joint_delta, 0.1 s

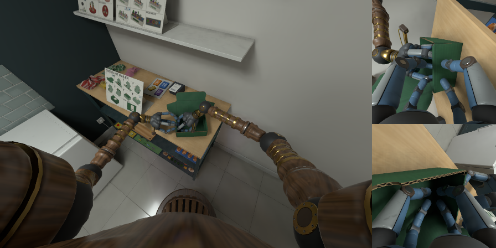R joints 31 51 -91 83 79 -60 -7, 647 96 30, -8 59 -80, 62 66 42, 28, tips 0 -24 179, 24 -1 179, -2 24 179, -25 0 179. L joints 73 36 -89 85 107 -68 -42, 642 142 85, 13 -93 -33, -73 13 -67, 59, tips 0 39 179, 39 0 179, 0 -40 179, -38 0 178. Torso joints 506. Base. Head 5 55. Camera 108 7 860, 57 5 -82, 9 -100 0

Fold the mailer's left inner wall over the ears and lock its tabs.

R488502499500493503514515t500499500i512511503m511515504r500500500 L494487502490507502488501t500501501i500500500m500500500r495501503
